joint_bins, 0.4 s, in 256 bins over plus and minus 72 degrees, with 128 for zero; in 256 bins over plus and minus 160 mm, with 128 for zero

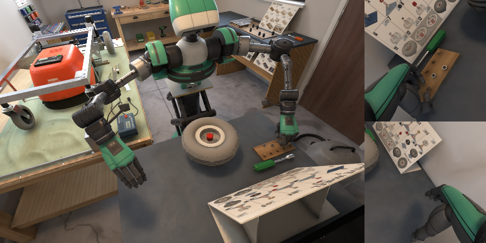R joints 76 65 -44 74 89 -78 -25, 584 -436 194, 0 0 -100, 89 46 0, 95, tips 15 -8 124, 21 102 126, 4 102 125, -12 103 122, -27 100 104. L joints 93 61 -99 97 75 -40 18, 577 231 18, 1 -1 -100, -90 43 -1, 12, tips 17 -28 106, 17 -66 108, 7 -43 74, -9 -40 66, -21 -39 60. Torso joints 232. Base. Camera 939 -349 690, -70 20 -69, 34 94 -7

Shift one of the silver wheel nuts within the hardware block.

128 128 128 128 128 128 128 253 128 128 128 128 128 128 128 128 128 128 128 128 128 128 128 126 127 128 127 127 130 128 33 128 128 128 128 128 128 128 128 128 128 128 128 128 128 128 128 128 128 128
